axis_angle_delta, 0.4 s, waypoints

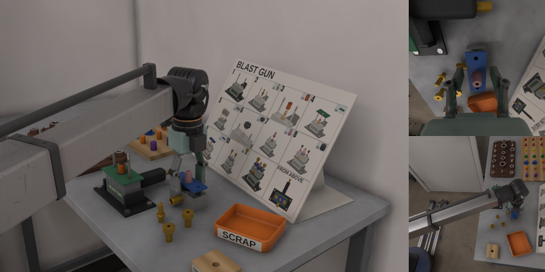R 975 397 53, 0 0 -100, 100 -1 0, 56. Camera 447 -315 522, 58 72 -37, 78 -63 1

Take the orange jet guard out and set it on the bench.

position: -1.4 1.3 7.0; rotation: 0.01 -0.01 -1.00 5.4; gripper: 3.1
